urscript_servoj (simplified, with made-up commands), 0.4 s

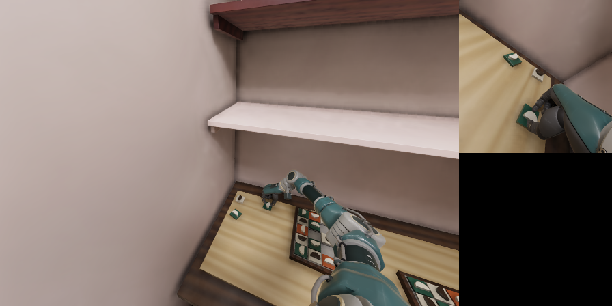R joints 16 62 -9 52 98 -62 -67, 476 -583 40, 1 1 -100, 90 44 1, 9, tips 15 29 124, 15 63 126, 6 43 74, -10 41 66, -21 39 59. Torso joints 766. Base. Camera 125 -61 693, 70 -52 -49, -60 -80 0
servoj([0.2803, 1.0903, -0.1516, 0.9021, 1.7156, -1.0880, -1.1777])
rq_move(231)
set_thumb([0.015, 0.029, 0.124])
set_index([0.015, 0.063, 0.126])
set_middle([0.006, 0.043, 0.074])
set_ring([-0.010, 0.041, 0.066])
set_little([-0.021, 0.039, 0.059])
set_torso([0.766])
set_base([0.000, 0.000, 0.0000])

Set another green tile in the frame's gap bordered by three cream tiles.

servoj([0.2839, 1.0837, -0.1535, 0.8939, 1.7121, -1.0850, -1.1847])
rq_move(243)
set_thumb([0.015, 0.031, 0.124])
set_index([0.016, 0.055, 0.126])
set_middle([0.006, 0.044, 0.074])
set_ring([-0.010, 0.041, 0.065])
set_base([0.000, 0.000, 0.0003])
